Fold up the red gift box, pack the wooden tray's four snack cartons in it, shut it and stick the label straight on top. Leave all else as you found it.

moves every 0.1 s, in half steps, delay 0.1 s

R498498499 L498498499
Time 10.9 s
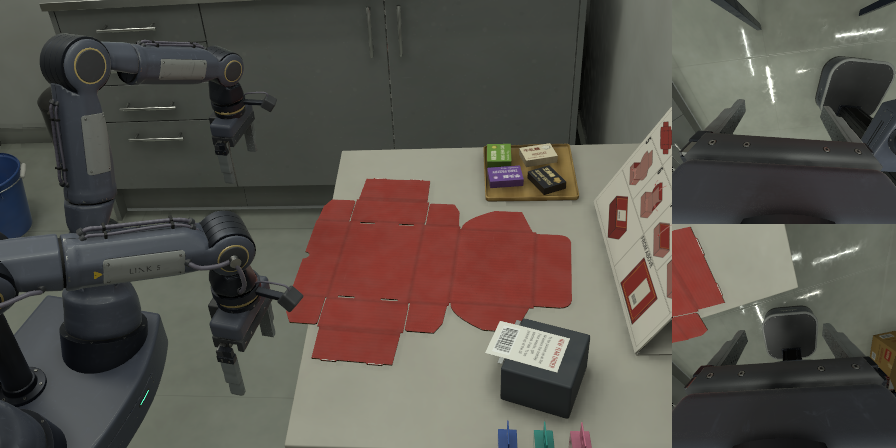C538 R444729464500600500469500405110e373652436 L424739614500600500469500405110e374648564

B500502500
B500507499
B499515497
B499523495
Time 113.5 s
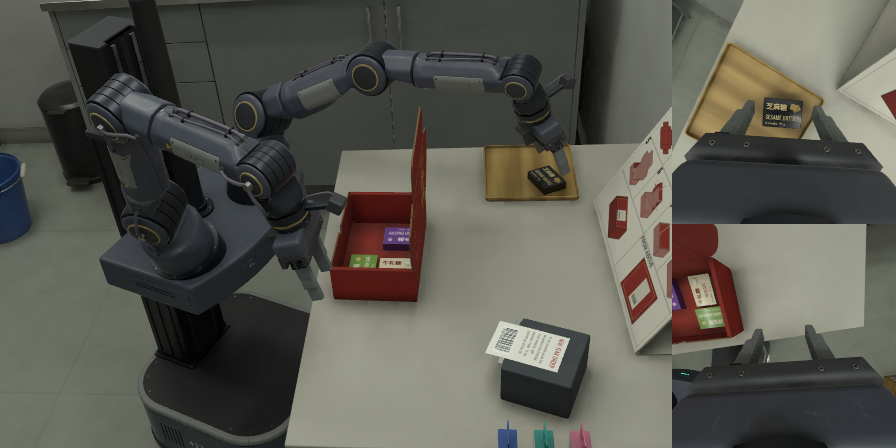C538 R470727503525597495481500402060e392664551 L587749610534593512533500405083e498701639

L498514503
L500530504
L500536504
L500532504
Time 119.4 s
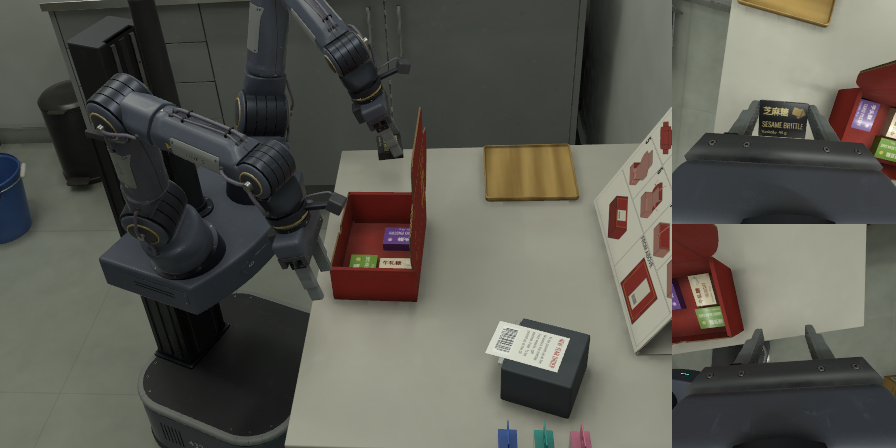C538 R470727503525597495481500402060e392664551 L505737617536593500501499400069e449659683

L458498403499510502500
L460498392499512502500
L463498387500512500500
L467500389500512500500
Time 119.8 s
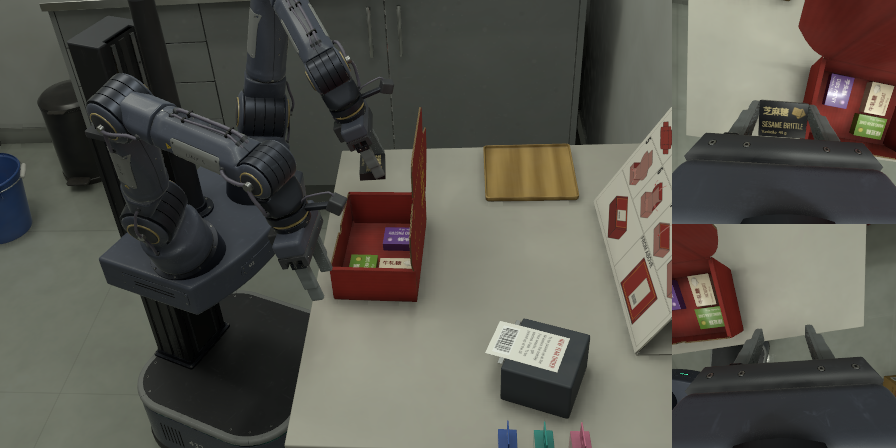C538 R470727502525597495481500402060e392664551 L496737598535593498494500400069e450658670

L469506400498510499500
L473512416498508499500
L483522439498506499500
L494536459499506502500
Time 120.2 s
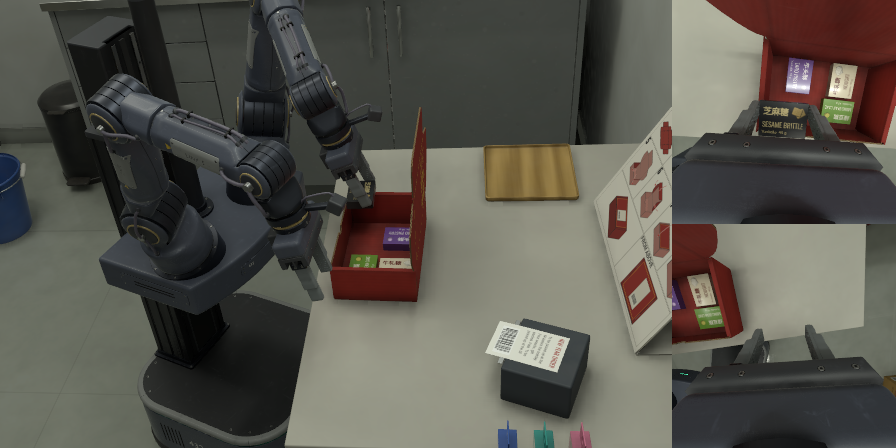C538 R470727502525597495481500402060e392664551 L490738577536593495487500401069e450661652

L506556483
L511566497
L511564504498500499500
L509554505
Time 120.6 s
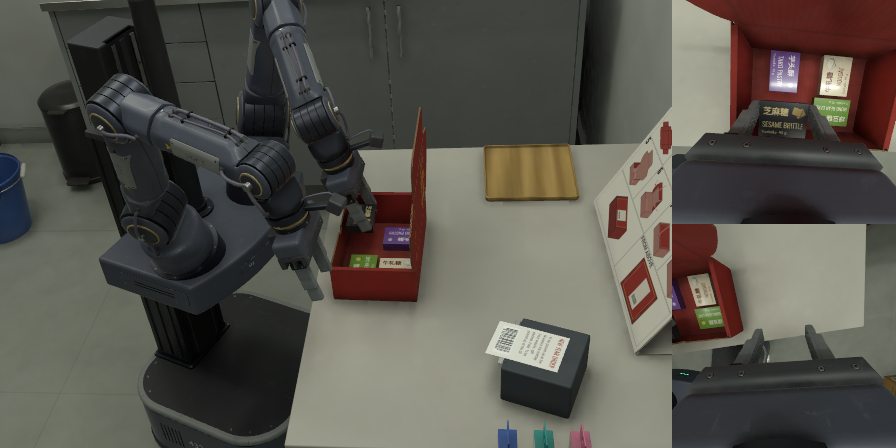C538 R470727502525597495481500402060e392664551 L490748571535594495484500401069e452664645

L504544505
L501540503500500500510
L499524502
hold
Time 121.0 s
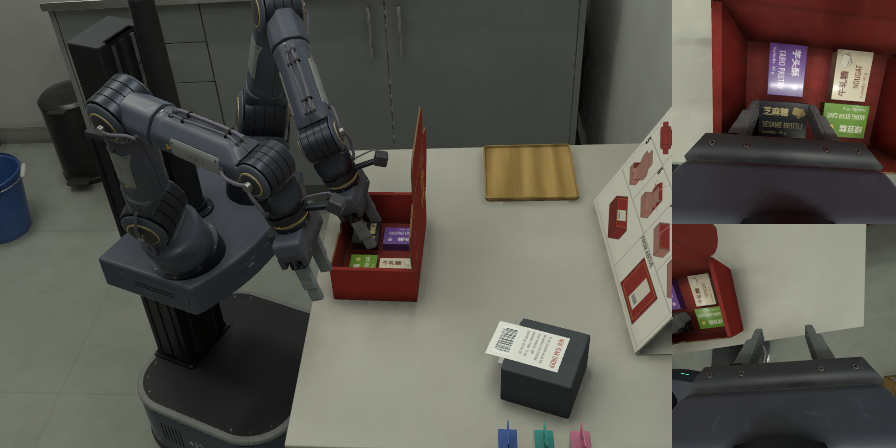C538 R470727502525597495481500402060e392664551 L492759571535593494484500401069e453665641

hold
hold
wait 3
R499496502 L499496502
R499488502e504490505 L499488502e497490498
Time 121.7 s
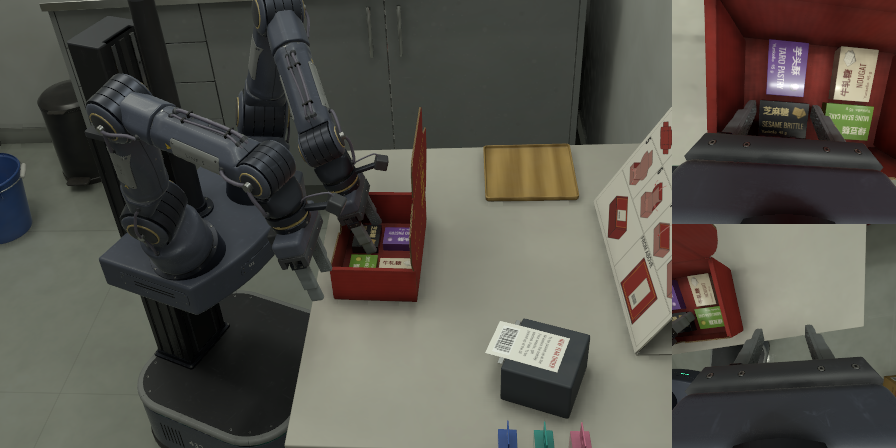C538 R470727502525597495481500402060e392664551 L492760571535593494484500401079e453666640

R499476502e504476505 L499476502e497478498
R500462504e502464504 L501464503e497464498
R500454504e500458500 L500456504e500458500
R501444503e500454500 L499446502e501454503
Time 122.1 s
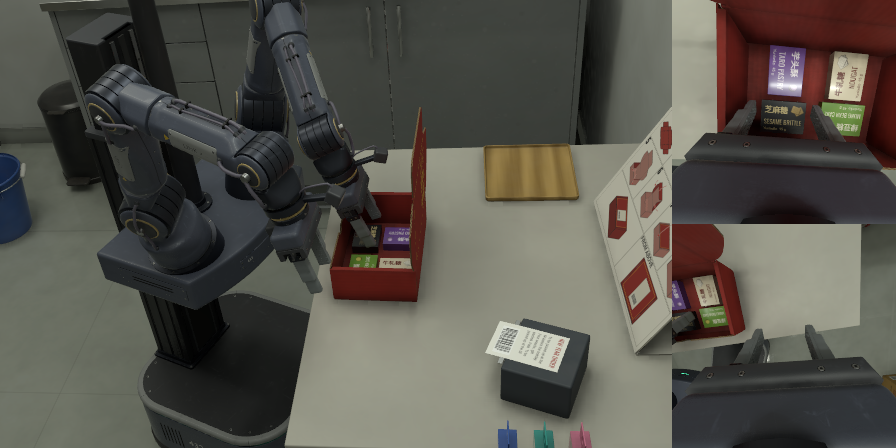C538 R470723502525597495481500402060e393660552 L492756571535593494484500401079e452662640

R499442502e500454500 L499442502e501452503
R499450502e502456501 L501450503e500456500
R498456503e500456500 L501454503e500456500
R498456503e500456500 L499456502e501456498
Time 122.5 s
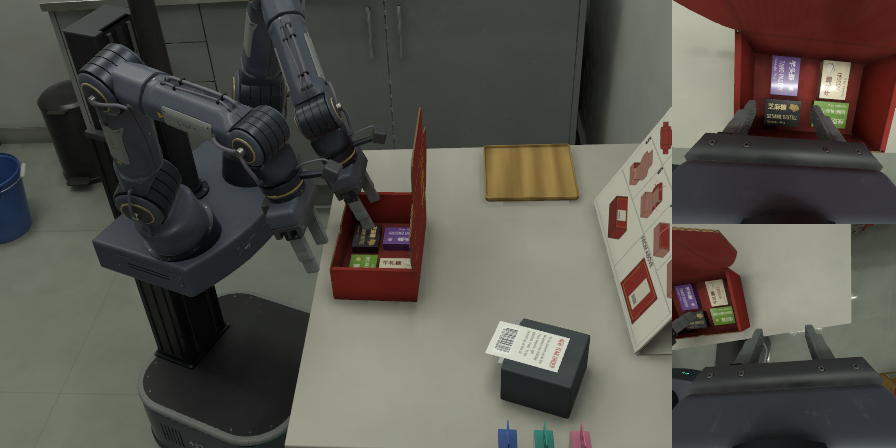C538 R470711502525597495481500402060e392650552 L492744572535593494484500401079e452652641

R498454503e500456500 L499456502e501458498
R501452503e502456501 L498454503e500456500
R501456503e503456499 L500456504e501456498
R499456502e503454499 L499454502e501456498
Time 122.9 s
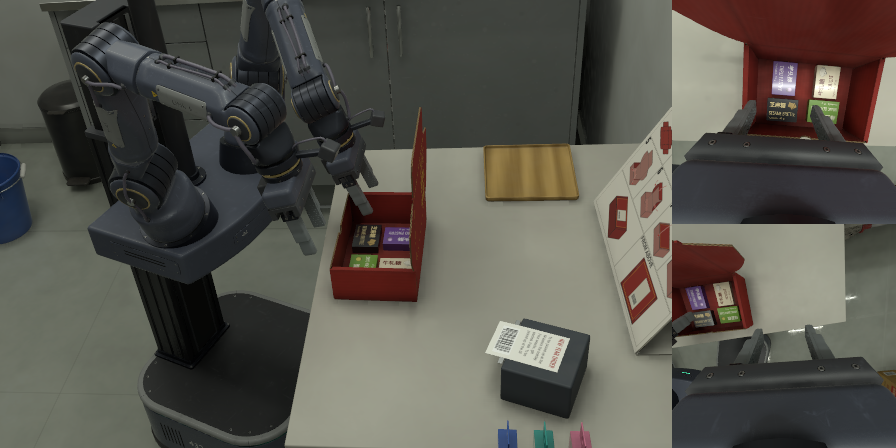C538 R470702502525597495481500402060e392641552 L492735572535593494484500401079e452643641

R499452502e500454500 L499452502e501456498
R498450503e500454500 L499452502e500454500
R498454503e500454500 L500454504e501456498
R498456503e502456501 L500458504e501458498
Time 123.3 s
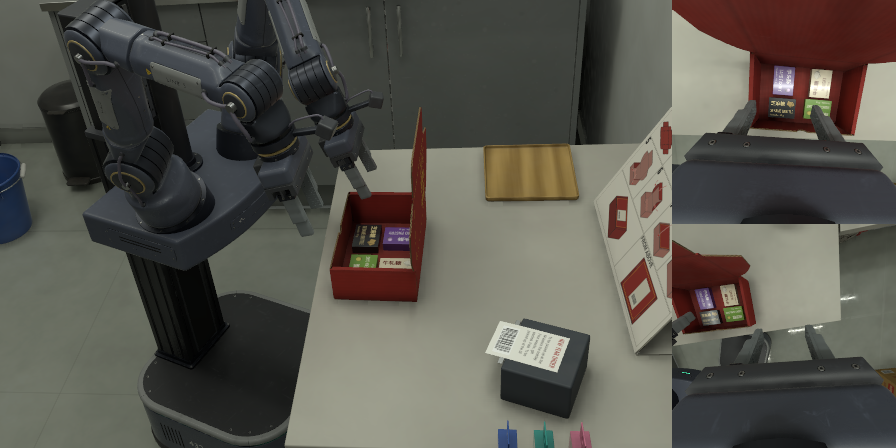C538 R470692502525597495481500402060e392632552 L492725571535593494484500401079e452634641

R501454503e503456499 L499454502e503456499
R501452503e501456498 L499454502e501456498
R499454502e501454498 L499454502e501456498
R498460503e502454501 L499460502e500456496
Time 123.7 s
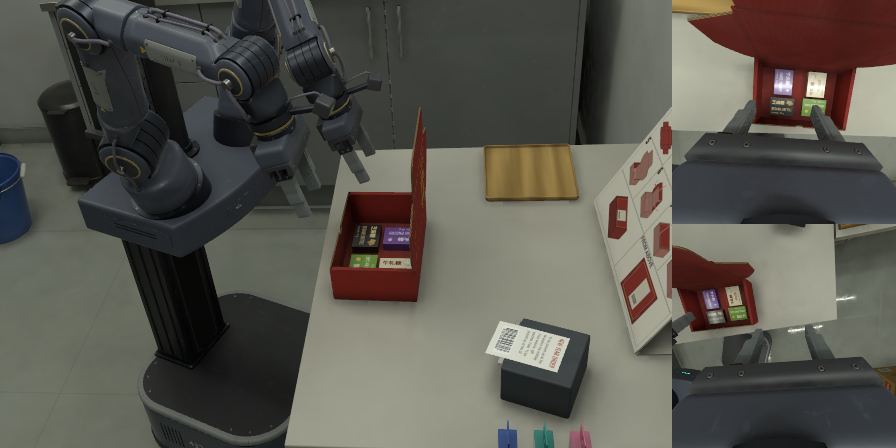C538 R470683502525597495481500402060e392623552 L492716571535593494484500401079e452625641

R498472503e502460501 L499472502e501464494
R501484503e501478498 L500484504e500480496
Re501494498 Le501494498
L499498502
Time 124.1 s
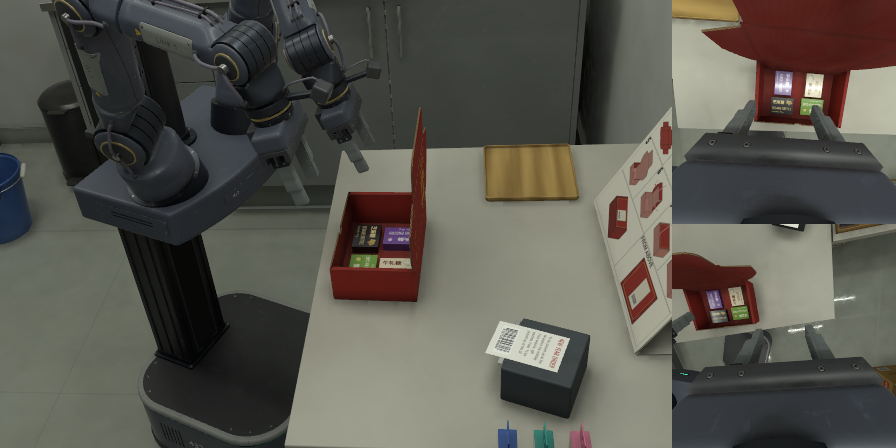C538 R470679502525597495481500402060e393615552 L492712572535593494484500401079e452617640

hold
R498496503
hold
B500500506
B501499520
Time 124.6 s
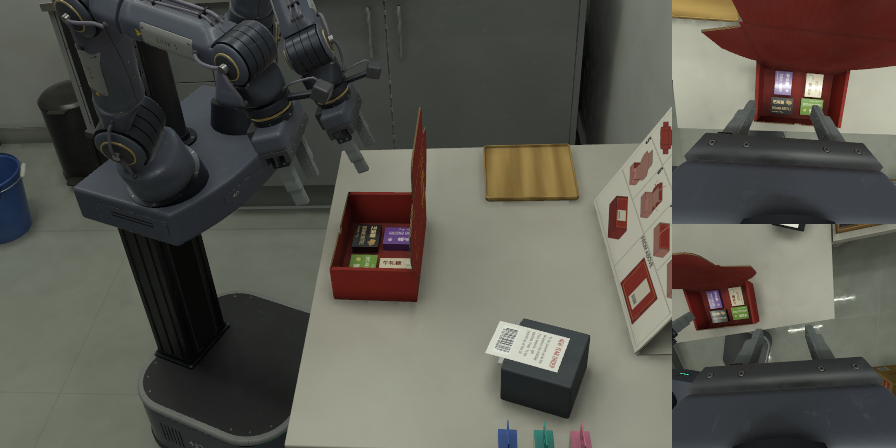C538 R470679502525597495481500402060e393615552 L492712571535593494484500401079e452617640

B502498539
B503497554
B503497562
B503497561
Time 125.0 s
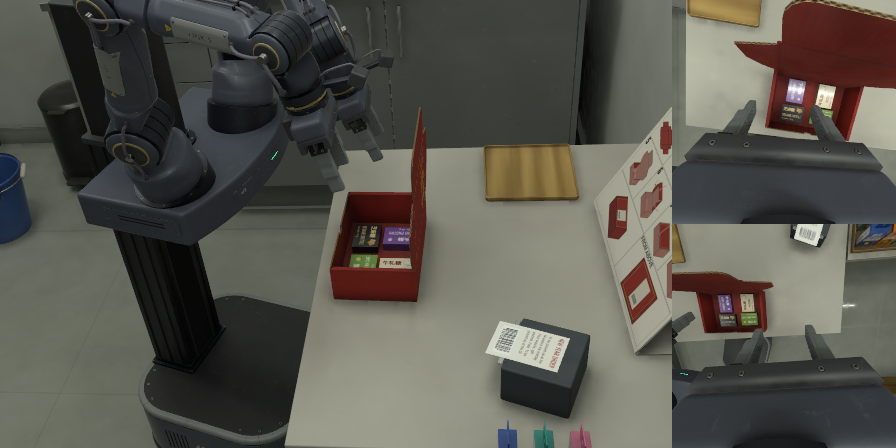C538 R485679511525597498493500400060e401615551 L499712582536593498496500400079e452617644

B502497550
B501498533
hold
hold
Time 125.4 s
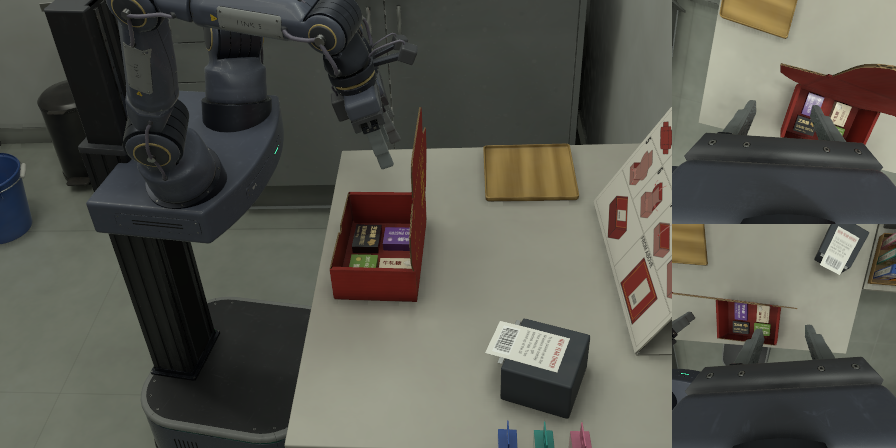C538 R501679522525597501505500400060e413615552 L505712595535593503509500400079e450617651

hold
hold
hold
R499504506501496503504 L501492498498508503500
R500512512504490505511 L504486493498518508504
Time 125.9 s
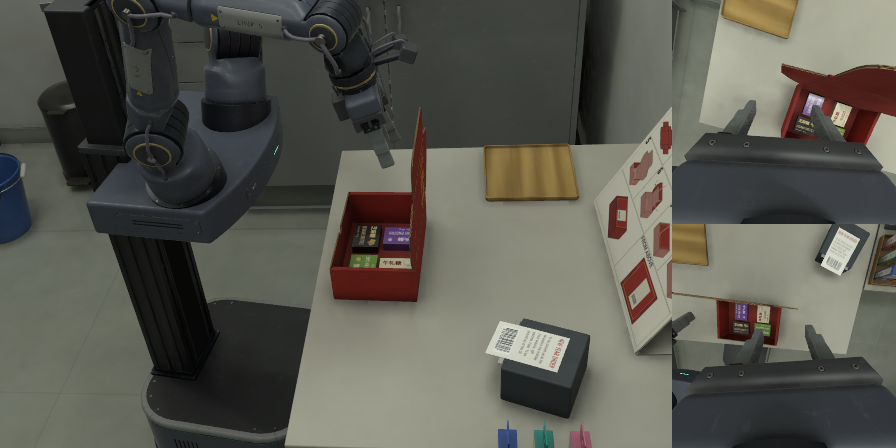C538 R500679522525597502505500400060e413615552 L505712595535593503508500400079e450617652

R502520515508486510500 L507480488496526511500
R504524516509482512518 L508476486493532515507
R503526518509480512500 L508474486493534515500
R502526520509480512508 L508474486493536515504
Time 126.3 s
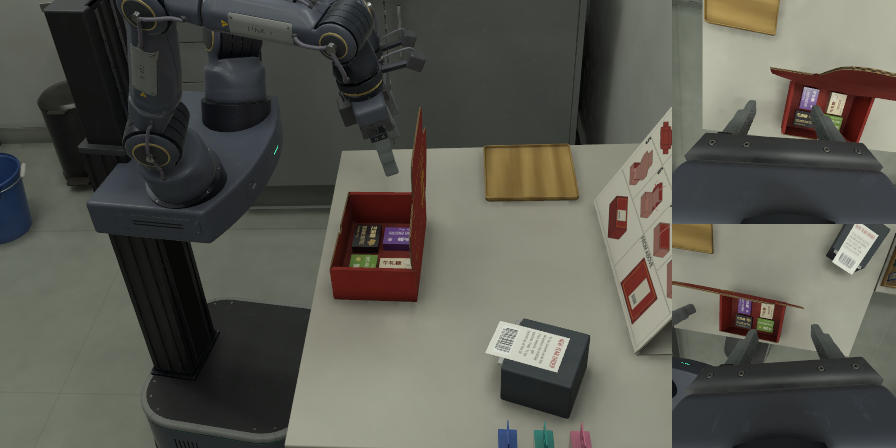C538 R501682524519598508514505401078e418617551 L506708592528596495492497400084e454618656

R502526520511480513500 L505474484493534515500
R503526518511480513507 L507472485495534516503
R506526518511480513500 L508474484495534516500
R507524516509480512505 L509474485495534516503
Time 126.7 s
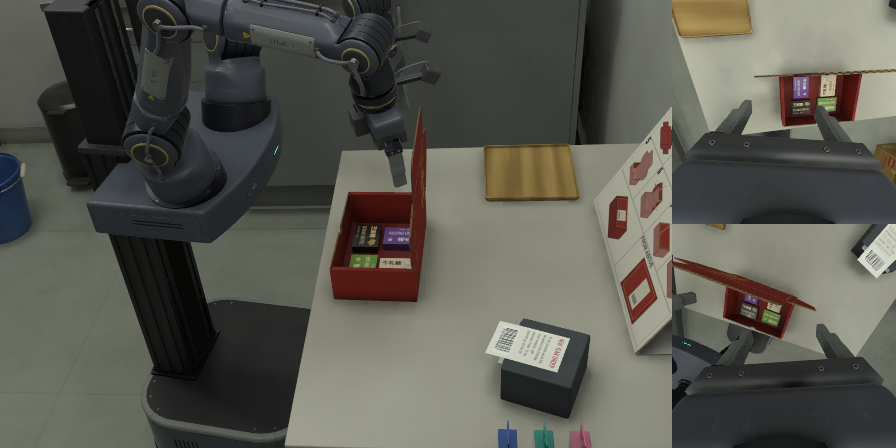C538 R502688528508598517527514405093e425620549 L508703589516598486469491405091e461620661

R510516515508482510500 L508474486493534515500
R513508513507486509500 L510472487493534515503
R521496508506490506500 L513468487493534515500
R529488501502494504500 L520466486495534516500
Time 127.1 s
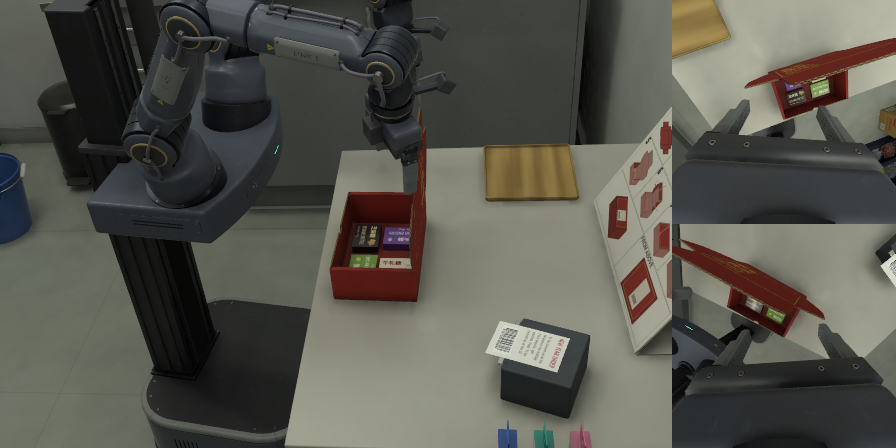C538 R504692530498597523537522410098e433625548 L510698585501598480448483416097e468624662

R537486497 L536462487496526511500
R540490496 L552462487499516506500
R538498495 L556478489
R531504495 L549498492
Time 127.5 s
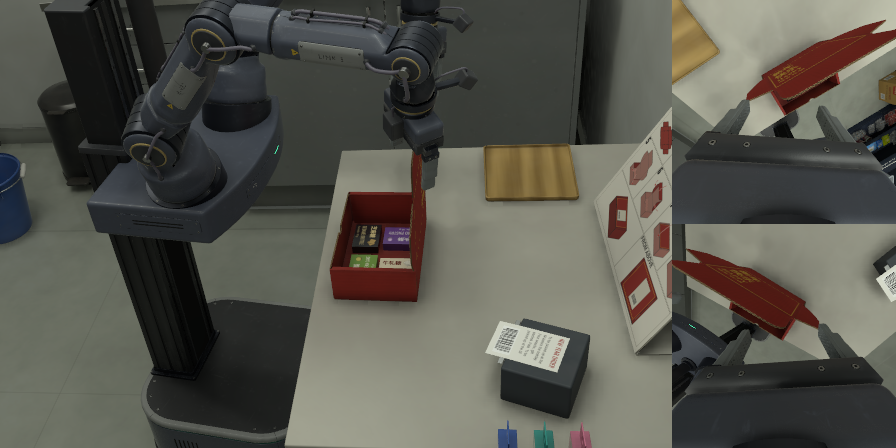C538 R512690530496597524539524411098e442631547 L518690582489597478435476428097e476631657

R517504499 L530506497
hold
hold
hold
